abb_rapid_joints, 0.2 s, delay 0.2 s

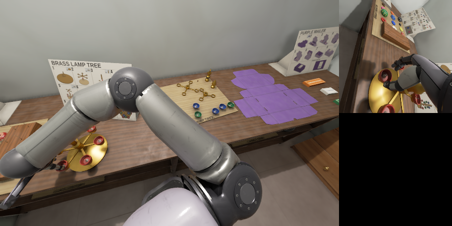R joints 122 -14 68 88 -95 -48 77, 406 273 112, 0 0 -100, 82 57 0, 42, tips 12 11 105, 20 65 106, 5 65 106, -8 36 47. Torso joints 694. Base. Head -31 54. Camera 114 -37 557, 51 -30 -81, -51 -86 0
MoveAbsJ [121.9,-14.4,67.9,88.0,-94.8,-48.4,76.7], vmax, fine, tool0;
g_MoveTo 41.6;
Set_thumb [12.0,11.2,104.7];
Set_index [20.1,65.4,106.0];
Set_middle [5.1,65.5,105.7];
Set_ring [-8.4,36.0,47.0];
Set_torso [694.0];
Set_base [0.0,0.0,0.0];
Set_head [-30.8,53.9];

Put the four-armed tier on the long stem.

MoveAbsJ [128.7,-5.8,77.6,87.5,-83.4,-57.6,63.9], vmax, fine, tool0;
g_MoveTo 39.2;
Set_thumb [12.0,13.1,104.7];
Set_index [20.1,64.8,106.1];
Set_middle [5.1,64.9,105.7];
Set_ring [-8.4,34.0,54.1];
Set_torso [693.0];
Set_base [0.0,0.1,0.0];
